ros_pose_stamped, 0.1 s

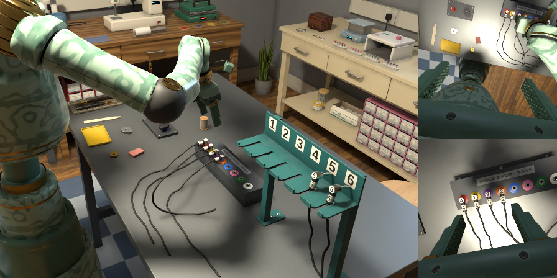R 521 -204 196, 25 0 -97, 0 -100 0, 70. L 409 -57 574, 1 0 -100, 0 -100 0, 110. Camera -13 -1125 760, 43 74 -52, 87 -49 2
right_pose: {position: {x: 0.5213, y: -0.2035, z: 0.1961}, orientation: {x: -0.992, y: 0.002, z: -0.128, w: 0.000}}
right_gripper: {position: 0.0702}
left_pose: {position: {x: 0.4085, y: -0.0566, z: 0.5745}, orientation: {x: 1.000, y: -0.001, z: 0.004, w: 0.001}}
left_gripper: {position: 0.1100}

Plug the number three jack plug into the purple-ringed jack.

finished: true
